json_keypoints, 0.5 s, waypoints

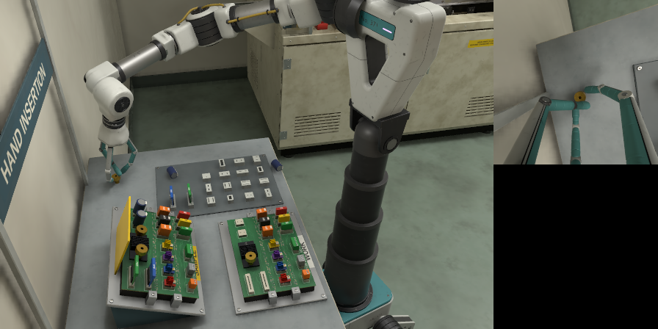R 642 -397 30, 14 -22 -97, -51 82 -26, 40, tips 0 26 183, 23 14 199, -23 13 199. Base. Camera 758 748 892, -35 -71 -61, -89 45 -1
{"arm": {"points": [625.7, -371.1, 146.4, 657.3, -421.9, 38.1, 626.8, -372.8, 22.7], "thumb": [0.0, 25.6, 182.6], "index": [23.2, 13.6, 199.2], "middle": [-22.9, 13.1, 199.3]}, "base": [0.0, 0.0, 0.000]}

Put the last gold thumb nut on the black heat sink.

{"arm": {"points": [626.0, -372.1, 137.7, 657.6, -422.8, 29.5, 627.1, -373.8, 14.0], "thumb": [0.0, 24.8, 182.8], "index": [23.3, 13.8, 199.1], "middle": [-23.1, 13.1, 199.2]}, "base": [-0.1, 0.5, 0.000]}
